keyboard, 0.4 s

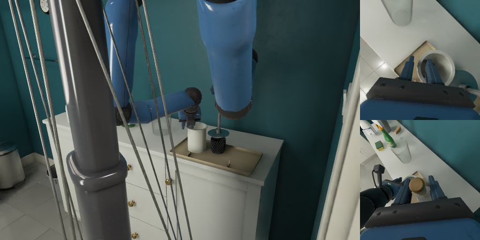R 162 300 1118, -36 69 63, 87 0 50, 44. L 27 475 1133, -8 80 60, 99 0 13, 32. Base. Camera 604, -1 37 93, 100 2 0

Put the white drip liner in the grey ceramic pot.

R> a1 x40 L> d1 f1 s1 x32
